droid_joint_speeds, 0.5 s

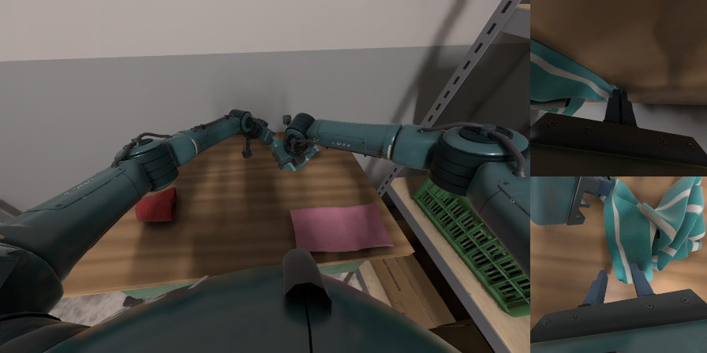R joints 84 7 -104 64 -108 57 30, 607 9 826, 39 11 -91, 56 -82 14, 41. L joints 69 10 -76 35 77 -37 -7, 735 90 817, 58 -35 -74, 47 88 -4, 2. Torso joints 366. Base. Camera 107 12 1293, 67 10 -73, 15 -99 0

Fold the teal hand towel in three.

[-0.03, 0.00, -0.01, -0.02, -0.02, -0.03, 0.00, 0.63, 0.00, 0.00, 0.00, -0.01, 0.00, 0.00, -0.01, 1.00, 0.000, 0.000, 0.000, 0.000]
